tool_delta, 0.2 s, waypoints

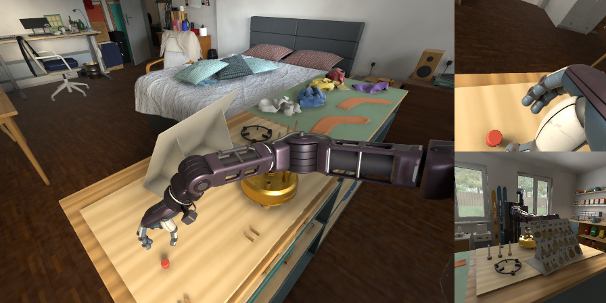R -162 474 304, 1 99 -17, -100 1 -1, 43, tips 12 12 104, 20 67 105, 6 67 105, -8 34 55, -17 32 50. Base. Camera 573, -1 58 82, 100 1 0

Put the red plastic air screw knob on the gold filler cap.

R500500536499500500501t500500500i500500500r500500500l499500499 B500500500
